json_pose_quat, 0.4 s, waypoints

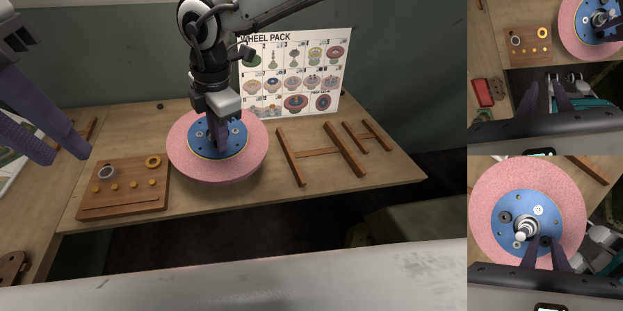R 431 5 147, 0 0 -100, -89 -45 0, 26. L 301 210 303, -1 0 -100, 12 -99 0, 35. Base. Head -5 54. Camera 143 -7 482, 58 -6 -81, -9 -100 0
{"right": {"position": [0.431, 0.005, 0.147], "rotation": [0.000, 0.851, -0.526, -0.002], "gripper": 0.026}, "left": {"position": [0.301, 0.210, 0.303], "rotation": [0.001, -0.998, -0.059, 0.004], "gripper": 0.035}, "base": [0.000, 0.000, 0.000], "head": [-0.095, 0.943]}

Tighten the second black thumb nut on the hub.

{"right": {"position": [0.429, 0.005, 0.147], "rotation": [0.003, 0.729, -0.684, -0.001], "gripper": 0.041}, "left": {"position": [0.301, 0.210, 0.302]}, "head": [-0.096, 0.943]}
